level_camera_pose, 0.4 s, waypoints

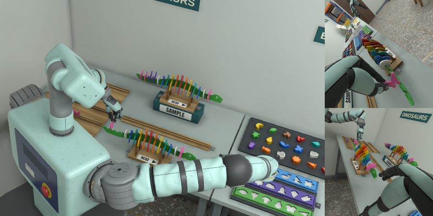R 292 1182 1043, -45 89 2, -29 -17 94, 81, tips 13 -10 103, 18 89 104, 3 90 105. L -116 1226 1348, -1 100 3, -93 -2 37, 0, tips 13 -32 105, 14 -44 106, 6 -36 56. Base. Camera 1354, 5 65 76, 100 -7 0
R573795511455589502471483594081t500500500i500500500m500500500 L471807587499600503407498537000t500500500i500500500m500500500 B500500500

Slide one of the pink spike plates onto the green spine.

L471807587499600503408498538000t501493498i501506498m500500501
